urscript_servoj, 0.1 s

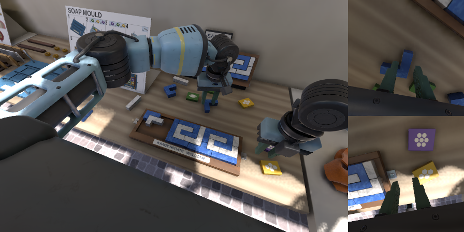R joints 117 43 -97 119 89 -85 -104, 422 -165 933, 0 0 -100, 1 -100 0, 25. L joints 113 9 -96 64 -89 84 -105, 588 37 909, 0 0 -100, -33 95 0, 30. Torso joints 428. Base. Head 21 53. Camera 172 27 1329, 56 21 -80, 36 -93 0
servoj([2.0411, 0.7443, -1.6896, 2.0856, 1.5526, -1.4806, -1.8142]) # right
rq_move(196) # right
servoj([1.9656, 0.1502, -1.6685, 1.1204, -1.5533, 1.4649, -1.8394]) # left
rq_move(186) # left
set_torso([0.428])
set_base([0.000, 0.000, 0.0000])
set_head([0.3656, 0.9258])

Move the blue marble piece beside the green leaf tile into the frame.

servoj([1.9434, 0.1458, -1.6807, 1.1070, -1.5733, 1.4384, -1.8454]) # left
